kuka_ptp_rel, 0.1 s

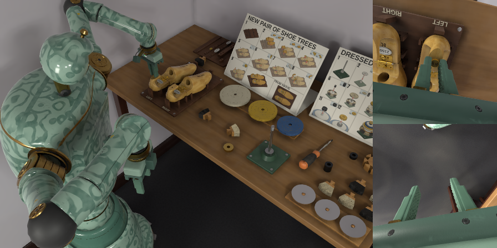R joints 143 49 -107 129 -89 104 -133, 338 -186 1120, -1 0 -100, 7 100 0, 53. L joints 67 127 -72 135 118 -81 84, 221 496 975, 5 3 -100, -78 63 -2, 14. Torso joints 299. Base. Camera 591 -801 1982, -13 70 -71, 99 13 -6

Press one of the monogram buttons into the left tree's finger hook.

L: PTP_REL {A1 -0.04, A2 -0.06, A3 -0.27, A4 0.24, A5 -0.45, A6 0.30, A7 0.21}
L: GRIP(6.4)
